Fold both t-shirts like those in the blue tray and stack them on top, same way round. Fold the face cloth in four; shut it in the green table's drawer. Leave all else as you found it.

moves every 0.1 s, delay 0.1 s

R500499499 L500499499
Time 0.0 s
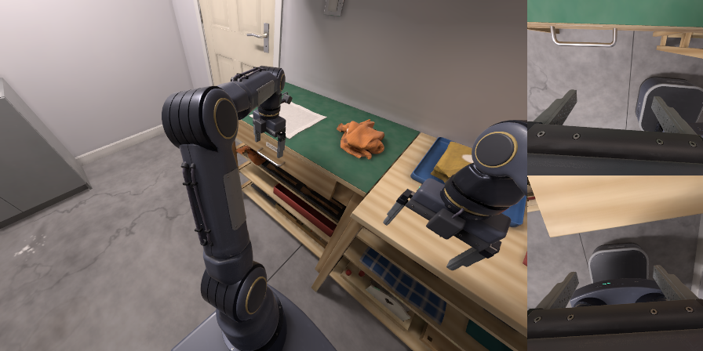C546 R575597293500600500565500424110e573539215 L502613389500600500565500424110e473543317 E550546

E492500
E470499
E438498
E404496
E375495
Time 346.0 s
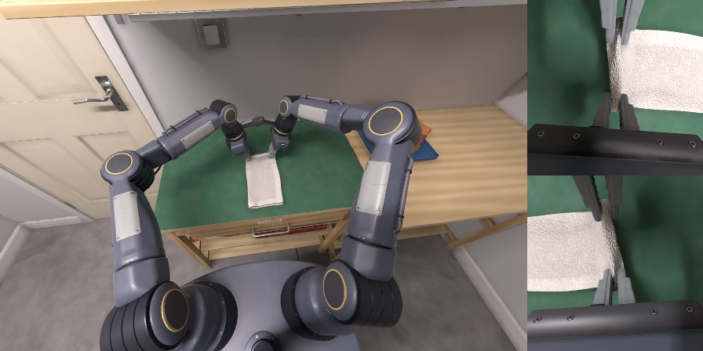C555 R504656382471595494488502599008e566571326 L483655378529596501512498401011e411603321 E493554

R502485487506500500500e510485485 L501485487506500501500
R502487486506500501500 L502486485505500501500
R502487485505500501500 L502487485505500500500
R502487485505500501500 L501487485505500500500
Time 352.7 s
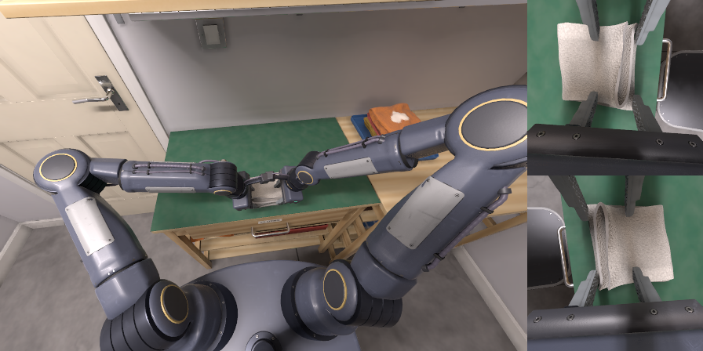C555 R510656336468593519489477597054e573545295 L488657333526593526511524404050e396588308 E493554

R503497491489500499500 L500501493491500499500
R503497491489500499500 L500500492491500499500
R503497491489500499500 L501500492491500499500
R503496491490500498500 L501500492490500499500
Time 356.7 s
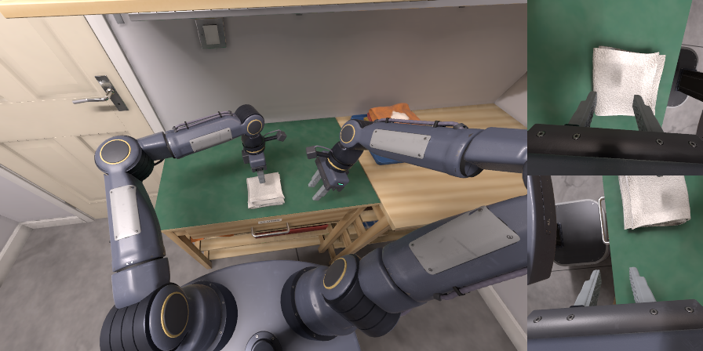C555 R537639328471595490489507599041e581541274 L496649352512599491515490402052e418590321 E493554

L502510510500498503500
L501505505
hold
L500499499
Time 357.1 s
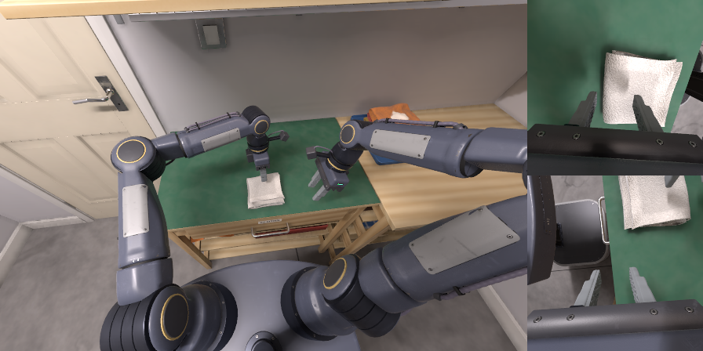C555 R537639328471595490489507599041e581541274 L497653356509599491518490402052e423593323 E493554

hold
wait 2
L500501499
L500504499
L499507499
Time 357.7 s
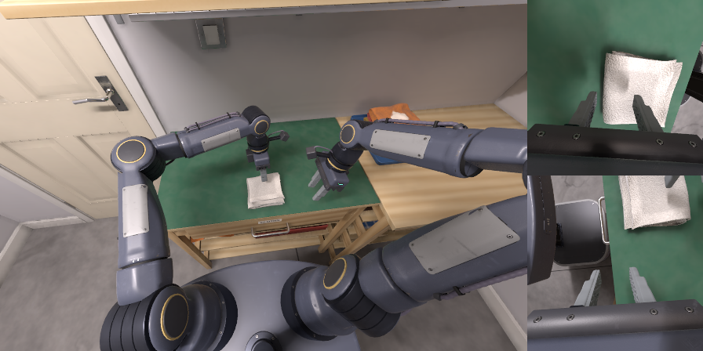C555 R537639328471595490489507599041e581541274 L497653356509599491518490402052e423593323 E493554

L499508499
L499509499
L499510499
L499510499
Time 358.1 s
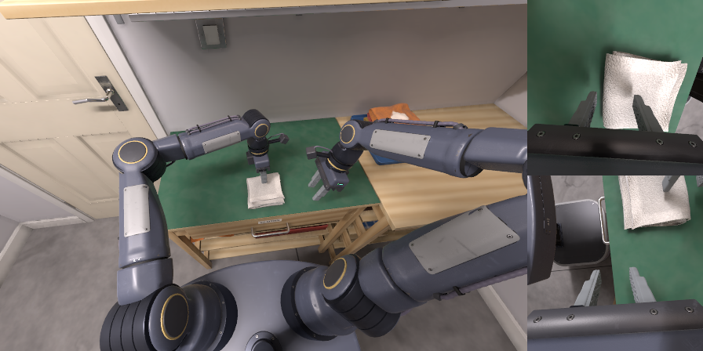C555 R537639328471595490489507599041e581541274 L497656356509599491518490402052e423595324 E493554

L500509499
L500509499
L499509500
L499508500
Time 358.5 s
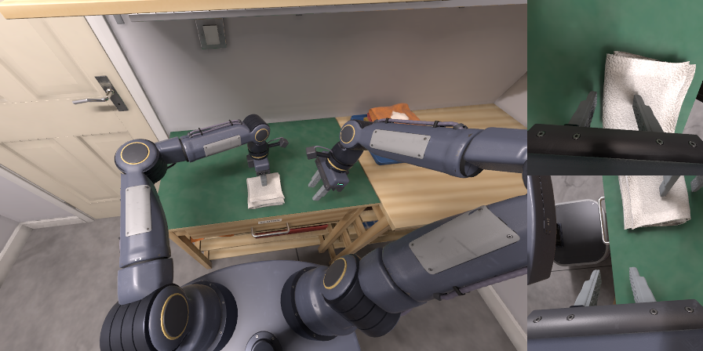C555 R537639328471595490489507599041e581541274 L497660356509599491518490402052e423597324 E493554

L500506499
hold
hold
hold
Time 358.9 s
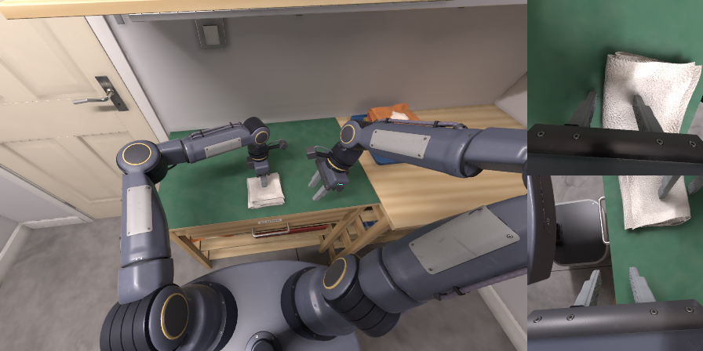C555 R537639328471595490489507599041e581541274 L497663356509599491518490402052e423598325 E493554

hold
L499502499500500500495
L499502498
L500502497500500500491
hold
L500502497501500501490
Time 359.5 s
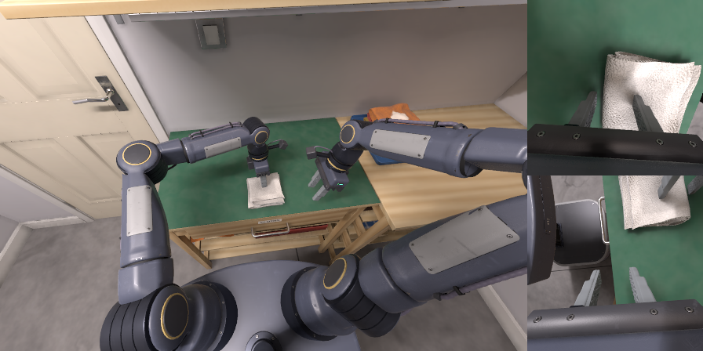C555 R537639328471595490489507599041e581541274 L497663356509599490518489402049e423598324 E493554

L499502498
L499502498501500500494e498504500
L499502498501500500500
L499502498501500500494
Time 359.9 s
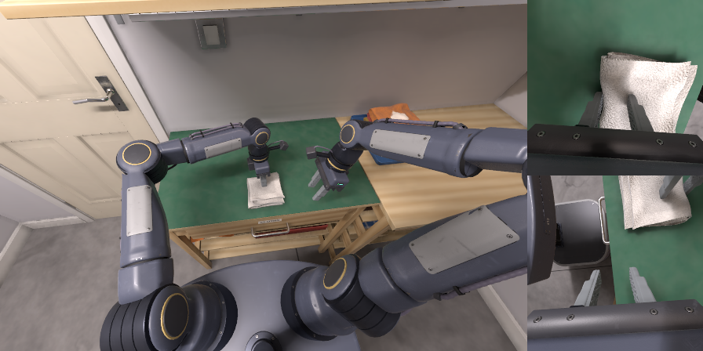C555 R537639328471595490489507599041e581541274 L497663355509599490518489402035e423598325 E493554

R499499500 L500502497
L500503497501500500494
L500503496
L499503496500500500493
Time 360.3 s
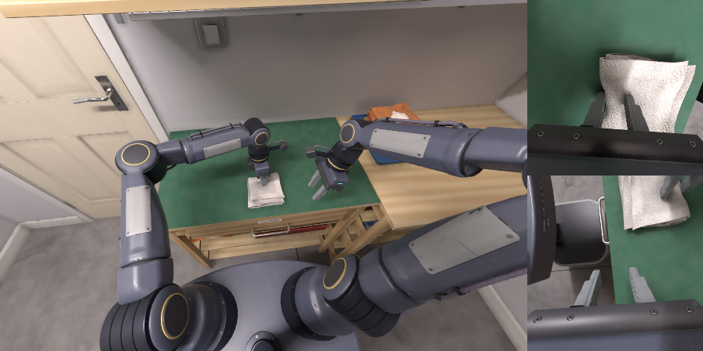C555 R537638329471595490489507599041e581541274 L497662354509599491518489402027e422598324 E493554

L499503495
L500504495500500501493
L500505494
L500505495499500500492
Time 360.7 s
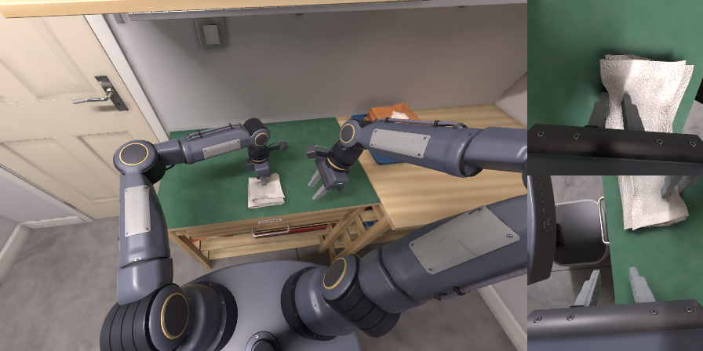C555 R537638329471595490489507599041e581541274 L497662354509599492518490402019e422597324 E493554

L500504494499500500500
L500504495499500500491
L500505495499501501491
L500505496499501500492
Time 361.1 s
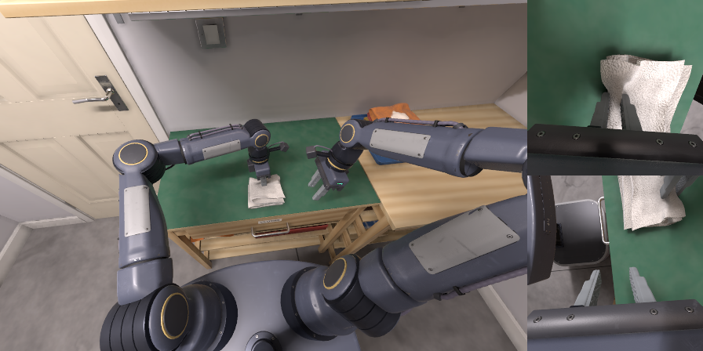C555 R537638328471595490489507599041e581541274 L498662353509599492519490402016e422597324 E493554

L500504496499501500492
L500504496499500500492
hold
hold
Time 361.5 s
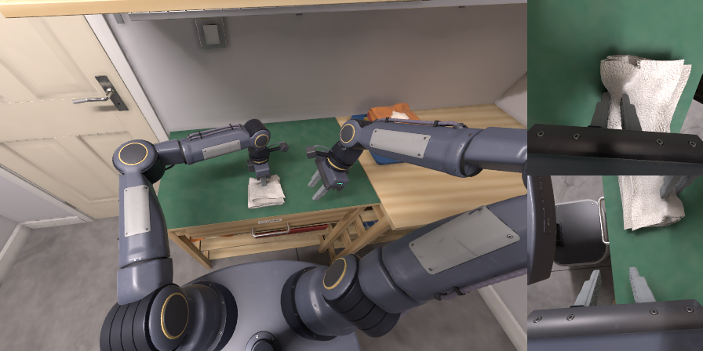C555 R537638328471595490489507599041e581541274 L498662353509599492519490402015e422597324 E493554

L500502496
L500499495
L500495495
L500491495
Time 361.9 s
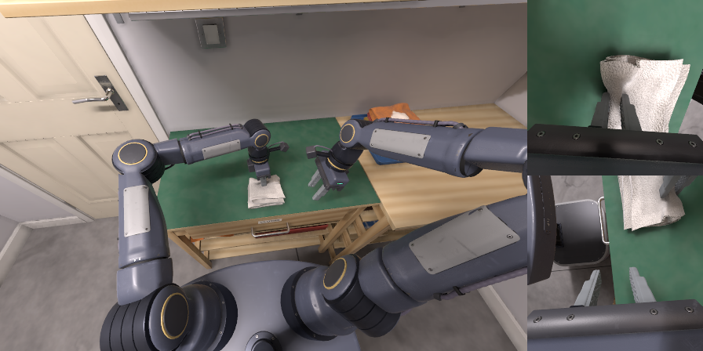C555 R537638328471595490489507599041e581541274 L497661352509599491519490402015e422596324 E493554

L500486495
L500483495500501500494e500495499
L501480494500501500494
L500479492500500500494
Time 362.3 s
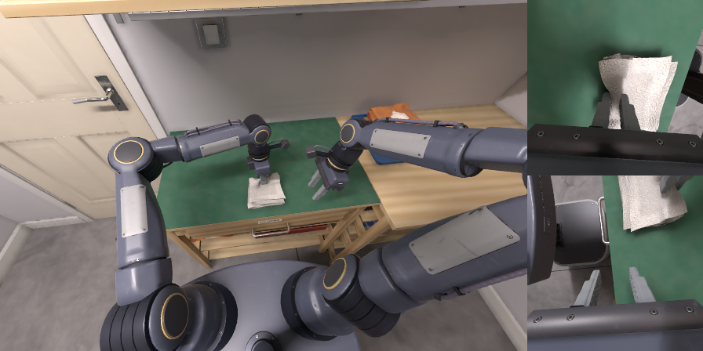C555 R537638328471595490489507599041e581541274 L498655351509599491518489402013e421594323 E493554

L500477491502501500500
L500476490503502500500
L500476488503502501500
L499476487503502501500e497487494
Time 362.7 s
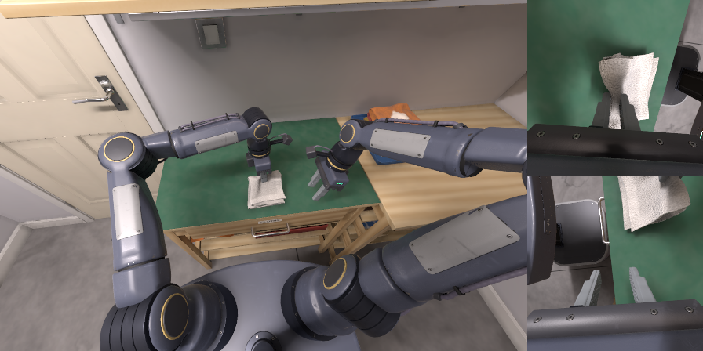C555 R537639328471595490489507599041e581541274 L498646347508599493517492402013e421588321 E493554

L499477487504502500500
L498478487504502500500
L498479487504502501500
L497480488503503501500
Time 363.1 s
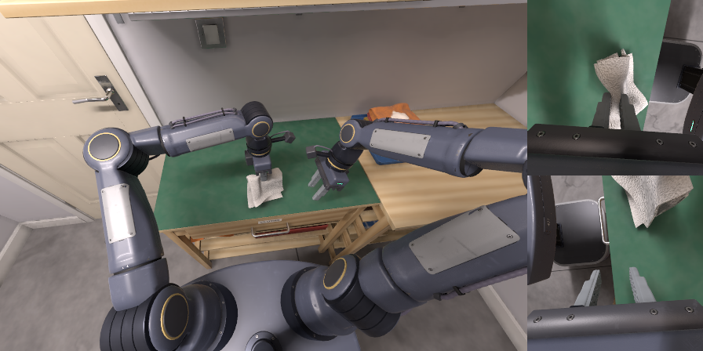C555 R537638328471595490489507599041e581541274 L497637342507600499514498401013e419582318 E493554

L495481488
L491482489e491492493
L485482490e486493491
L481483490e483493489
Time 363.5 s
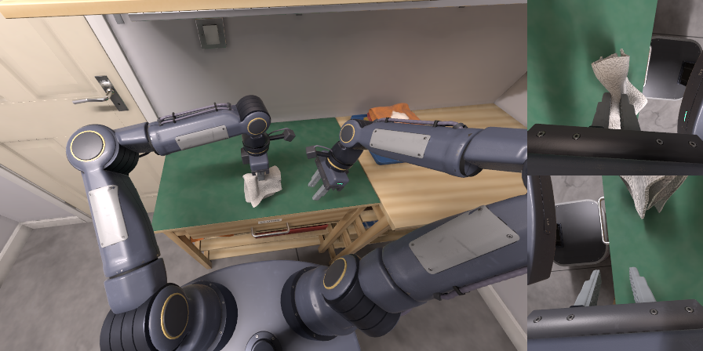C555 R537639329471595490489507599041e581541274 L495630338507600501512500401013e417577315 E493554

L477485490e480493486
L476488491e480494486
L476491493e480496486
L477494494500500500500e481498487
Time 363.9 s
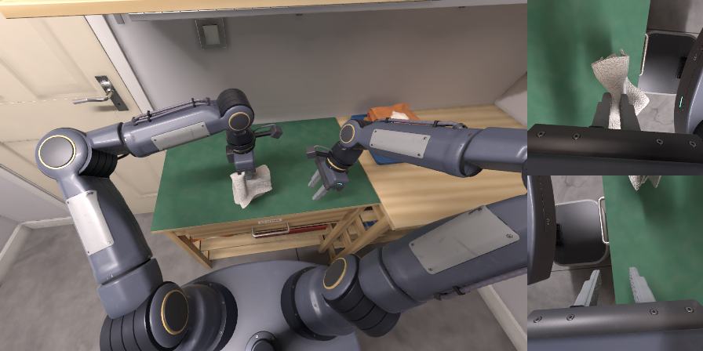C555 R537639328471595490489507599041e581541274 L486624334507600501512500401013e409574309 E493554

L477496495e481499487
L478497495e482499487
L477498496e482500487
L476498496e482501486
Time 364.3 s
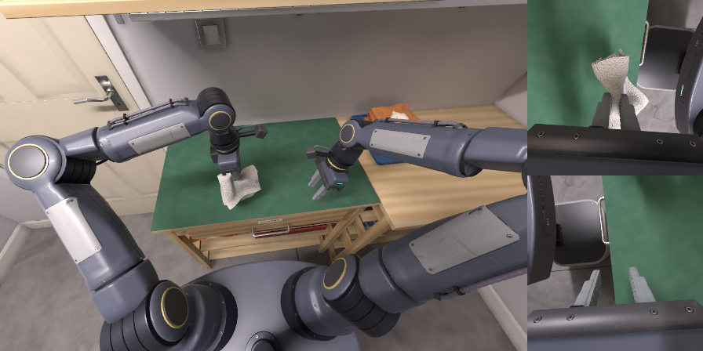C555 R537639329471595490489507599041e581541274 L477623333507600501512500401013e401573304 E493554

L476498496e482501485
L476499496e483501485
L478499497e485501486
L480499497e486502487
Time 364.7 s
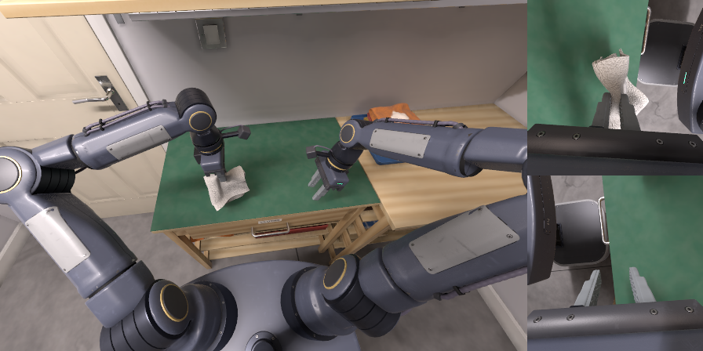C555 R537639329471595490489507599041e581541274 L467622331507600501512500401013e394573298 E493554

L483499497e489502489
L486499498e491501491
L489499498e493501494
L492499498
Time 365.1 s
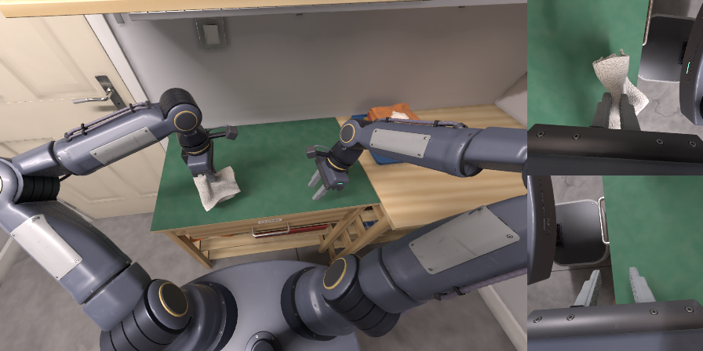C555 R537638329471595490489507599041e581541274 L460622331507600500512500401013e389574293 E493554

hold
hold
hold
hold
hold
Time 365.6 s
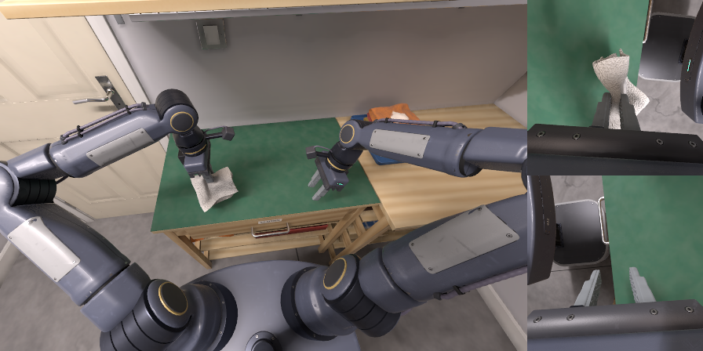C555 R537639329471595490489507599041e582541274 L459622331507600500512500401013e388574291 E493554

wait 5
B495500500
B485500500
L500499498 B473500500
L500498497501500500500 B461500499
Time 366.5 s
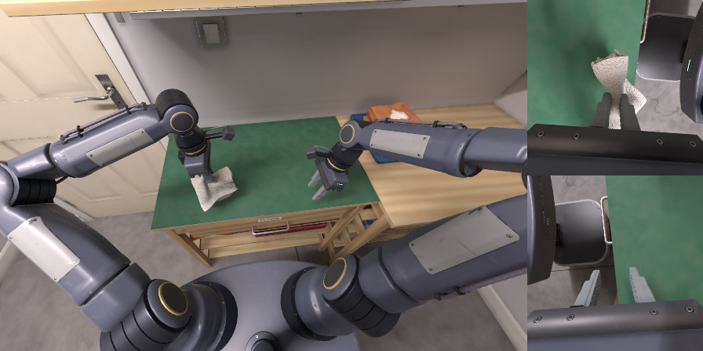C555 R537639328471595489488507599041e582541274 L459622330507600500512499401013e388574292 E493554

B450500499
B441500499
B436500500
B433500499
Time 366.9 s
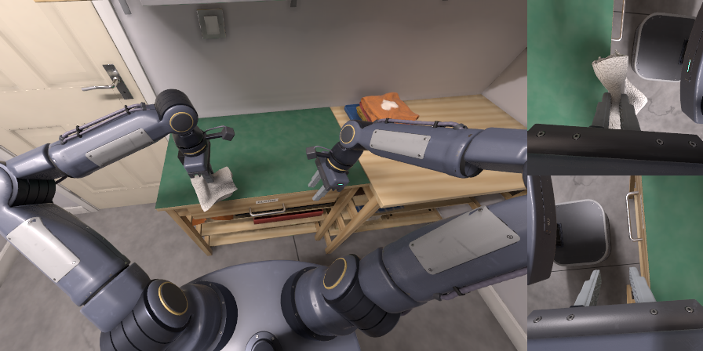C555 R537639328471595490489507599041e581541277 L459622330507600501513500401013e387574294 E493554

B431500499
B434500499
R500500500 L500500500 B437500500
B444500499
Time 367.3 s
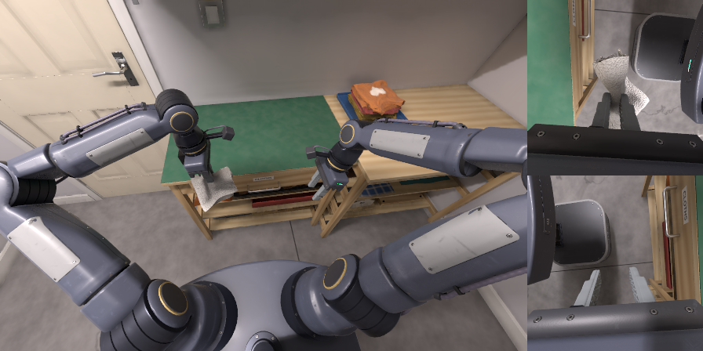C555 R537639329471595490489507599041e581541278 L459622331507600501513500401013e387574295 E493554

B452500499
B464500500
B476500500
B489500500
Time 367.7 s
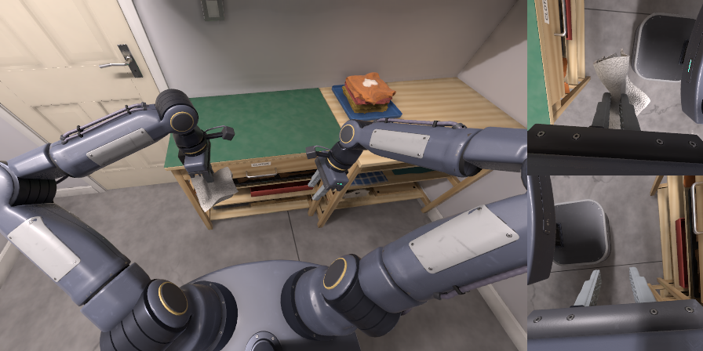C555 R537639329471595490489507599041e581541276 L459622331507600501513500401013e387574294 E493554

hold
hold
hold
hold
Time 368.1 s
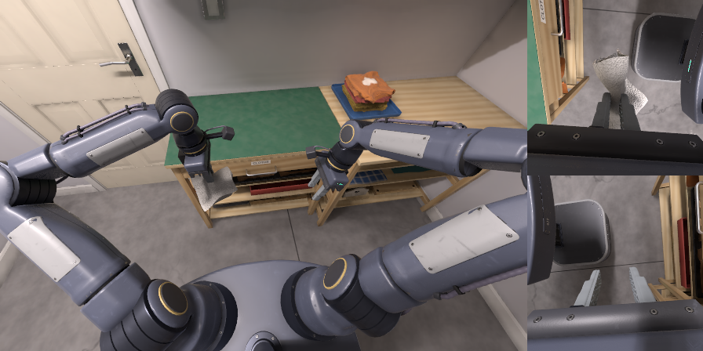C555 R537639329471595490489507599041e582541274 L459622331507600501513500401013e388574291 E493554

hold
hold
hold
hold
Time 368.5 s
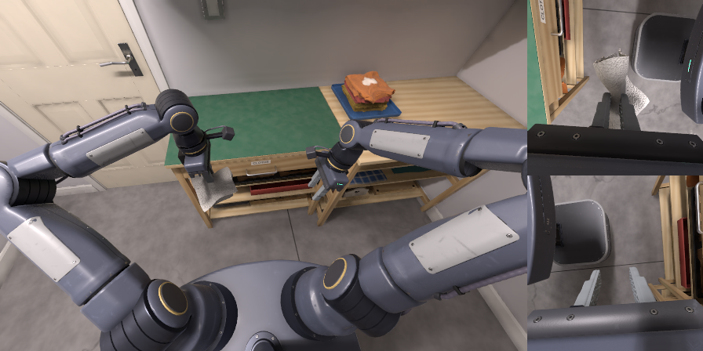C555 R537639328471595490489507599041e582541274 L459622331507600501513500401013e388574291 E493554

hold
hold
hold
hold
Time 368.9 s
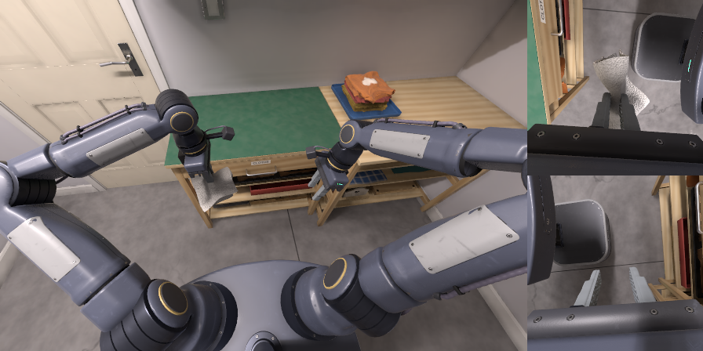C555 R537639328471595490489507599041e582541274 L459622331507600501513500401013e388574291 E493554

hold
R500500500
R498501502502500500500
R496504506504500501497
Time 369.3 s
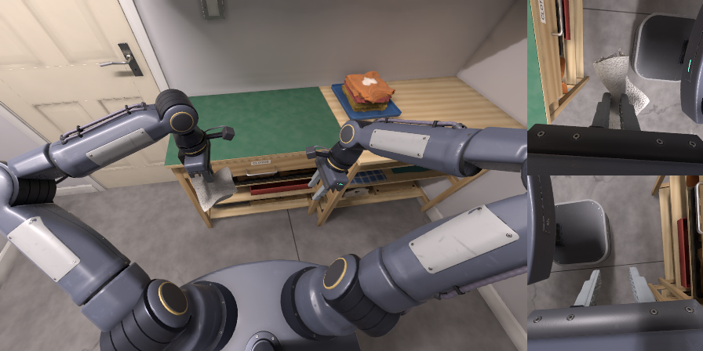C555 R537639329471595490489507599041e582541274 L459622331507600501513500401013e388574291 E493554

R493507510506500501500
R491509514508500502500
R488512518510499502500
R486514521512499502497
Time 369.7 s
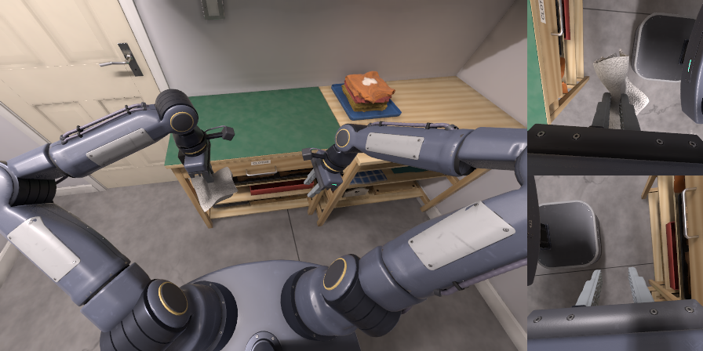C555 R534642334469595499488498599038e583542277 L459622331507600501513500401013e388574291 E493554

R483517524513499502500
R483518525514500503500
R483518525514500503500
R483518525515500502497
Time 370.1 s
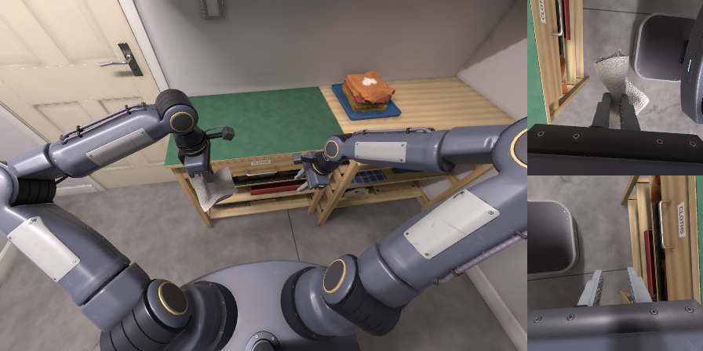C555 R527650344466593515488480597035e584545285 L459622331507600501513500401013e388574291 E493554

R482518524515499502500
R482518523514499503500
R483519523514500503500
R482519523514500503496
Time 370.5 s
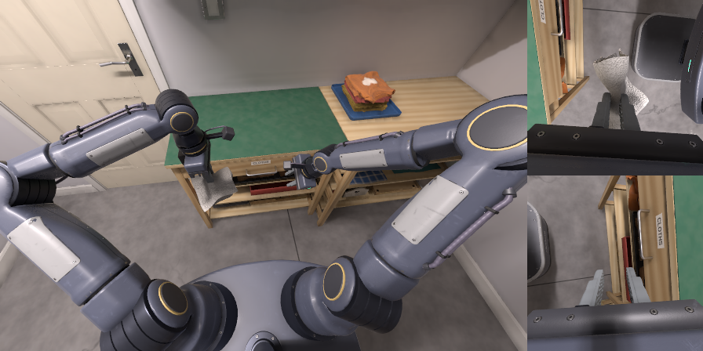C555 R520658354463587532488461591032e581549295 L459622331507600501513500401013e388574291 E493554

R481519522514499503500
R482518522514500502500
R483519523515500502500
R484518524515500502500
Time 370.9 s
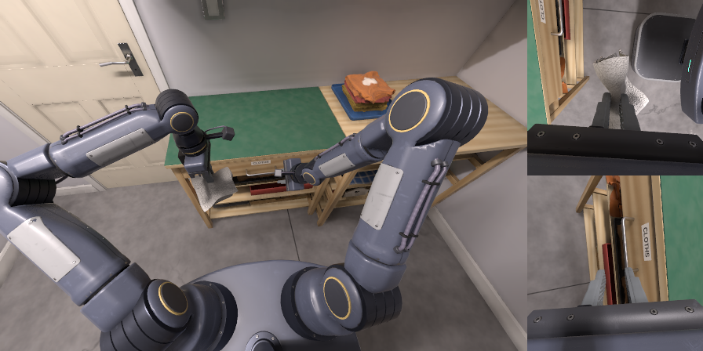C555 R512666363459577548489444582028e560549307 L459622331507600501513500401013e388574291 E493554

R485520522511500501500
R483521521507500500500
R483522519
R484522517
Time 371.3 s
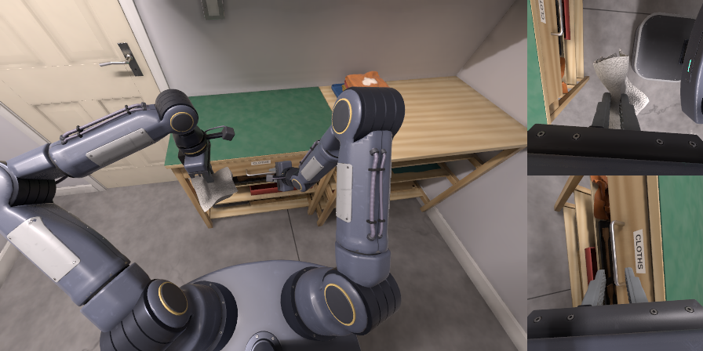C555 R505675372457570557489433574028e542557318 L459622331507600501513500401013e388574291 E493554

R486520514
R488516511
R491512508
R494508505
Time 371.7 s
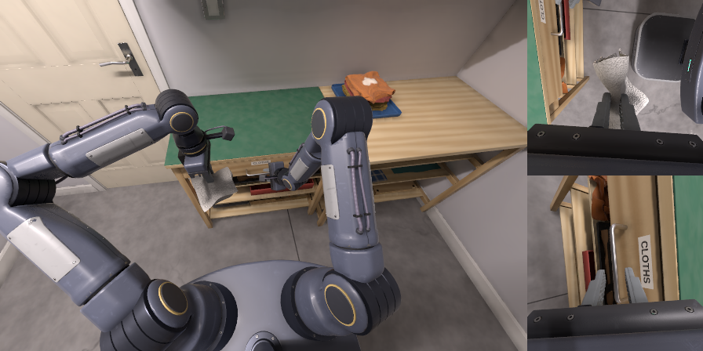C555 R499683378457570558489433573028e535566325 L459622331507600501513500401013e388574291 E493554

R498504502
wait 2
R500499499
hold
R499502502
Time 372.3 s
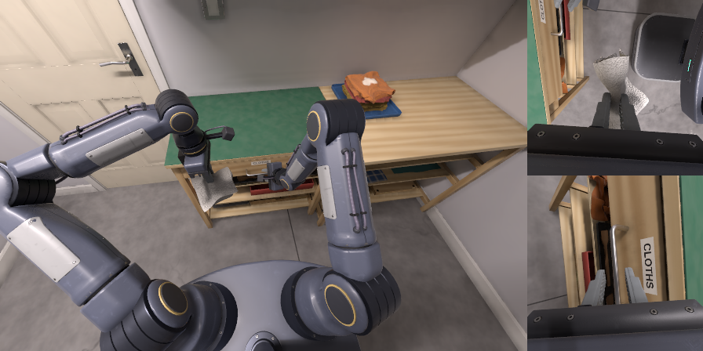C555 R498684379458570558489433573028e533568326 L459622331507600501513500401013e388574291 E493554

R497505504
R495507506
R495508507
R494509508
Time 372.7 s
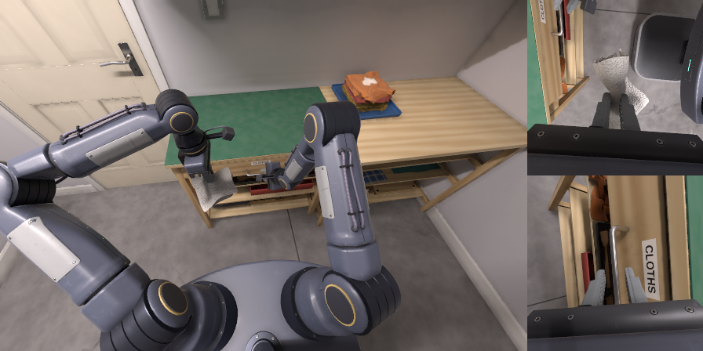C555 R496687381458570558489433573028e532570327 L459622331507600501513500401013e388574291 E493554

R494510507
R495508506
R497506505
R498503503
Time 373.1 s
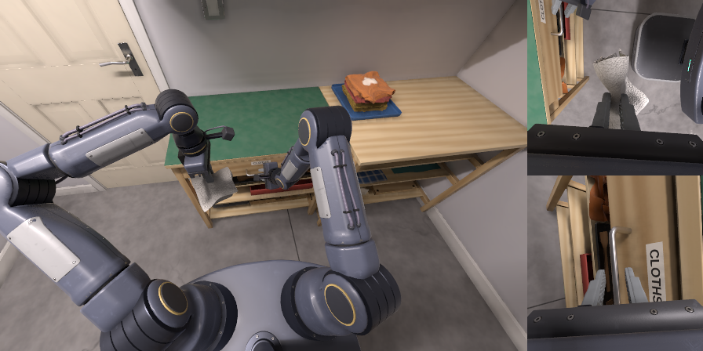C555 R494691384458570558489433574028e530574329 L459622331507600501513500401013e388574291 E493554

hold
hold
R501499499500500501486
hold
